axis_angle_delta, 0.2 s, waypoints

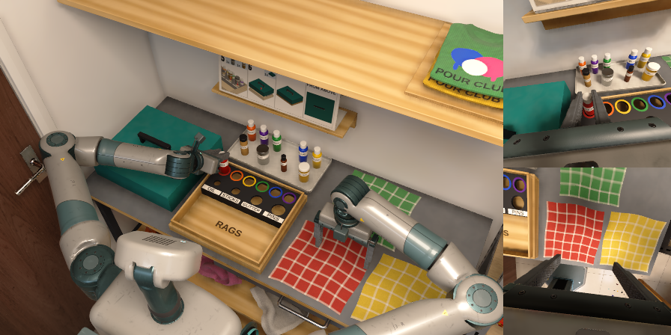R 476 -215 195, 0 0 -100, 0 -100 0, 128. L 671 303 126, 79 0 -62, 0 -100 0, 22. Base. Camera -209 -431 1404, 52 37 -77, 51 -86 -7

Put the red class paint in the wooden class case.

right position: 0.0 0.0 0.0
left position: 0.0 0.0 -0.7; rotation: 0.63 -0.73 0.27 0.1; gripper: 2.0
base: 0.0 0.0 0.0
